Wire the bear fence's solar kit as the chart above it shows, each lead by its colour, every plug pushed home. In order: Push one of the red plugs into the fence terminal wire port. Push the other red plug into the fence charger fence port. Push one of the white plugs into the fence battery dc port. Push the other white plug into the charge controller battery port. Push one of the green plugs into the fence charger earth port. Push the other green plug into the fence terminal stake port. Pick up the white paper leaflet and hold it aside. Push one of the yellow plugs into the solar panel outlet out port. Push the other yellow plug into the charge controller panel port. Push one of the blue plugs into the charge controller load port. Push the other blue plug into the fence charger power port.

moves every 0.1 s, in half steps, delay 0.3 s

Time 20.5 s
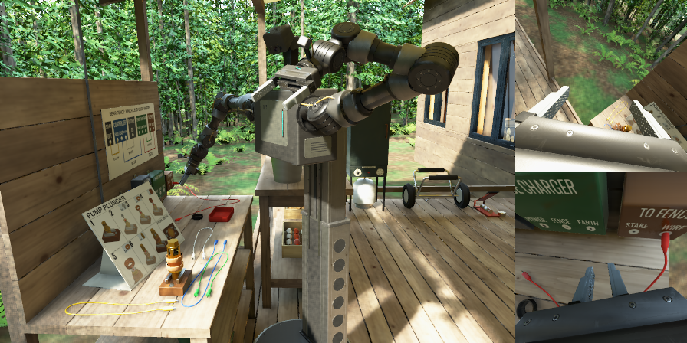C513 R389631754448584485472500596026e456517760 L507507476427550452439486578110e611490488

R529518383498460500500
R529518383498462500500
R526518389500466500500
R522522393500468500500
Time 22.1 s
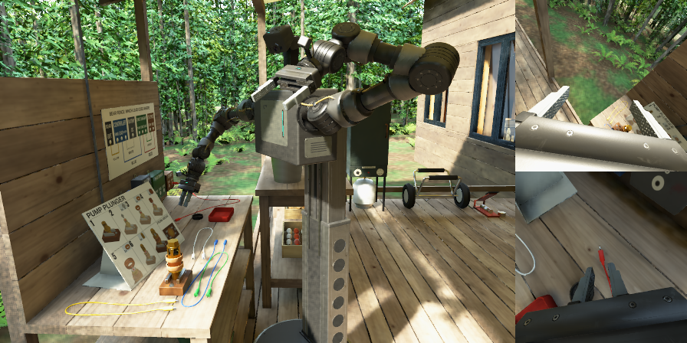C513 R401643699468584456418500558026e455539758 L507507476427550453439486578110e611490488

R479552473
R483548475
R489534482
R492522488
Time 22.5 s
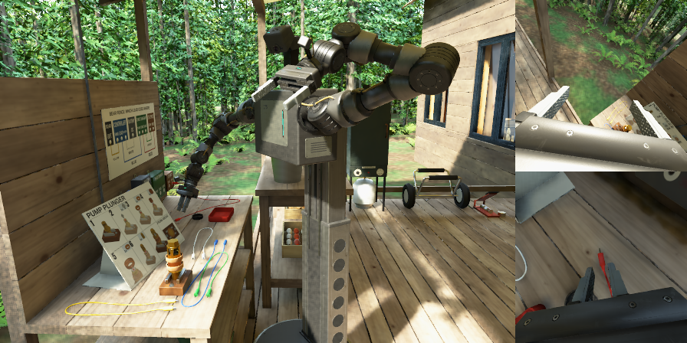C513 R399649696469584456418500558026e454548755 L507507476427550453439486578110e611490488

R496510496
hold
R500500500
R500500500
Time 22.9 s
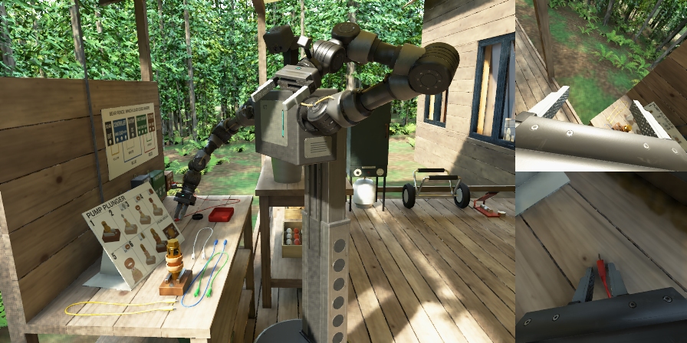C513 R395658691469584456418500558026e453556751 L507507476427550453439486578110e611490488

hold
R500500500500500500475
hold
hold
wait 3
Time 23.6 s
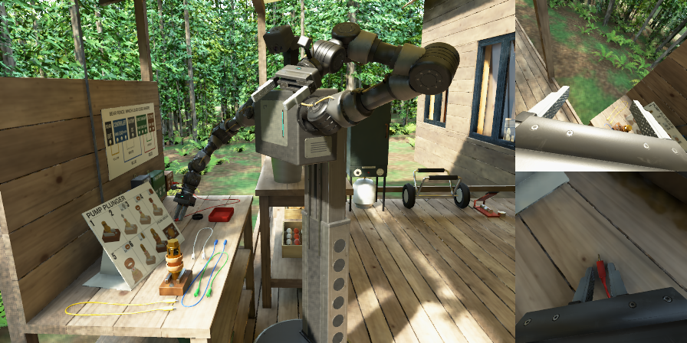C513 R395659691468584456418500558025e453557751 L507507476427550452439486578110e611490488

R500492500
R500476500
R498456508500502500500
R497440518500506500500
R493438530500514500500
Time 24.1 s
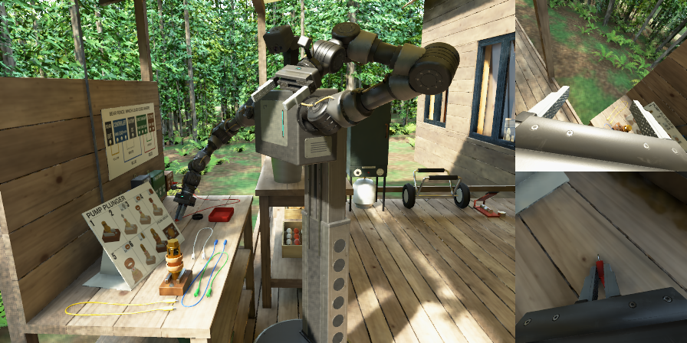C513 R395659691468584456418500558012e453557751 L507507476427550452439486578110e611490488

R490448538498526500500
R488462546498534500500
R486470555500538500500
R486474559500538500500
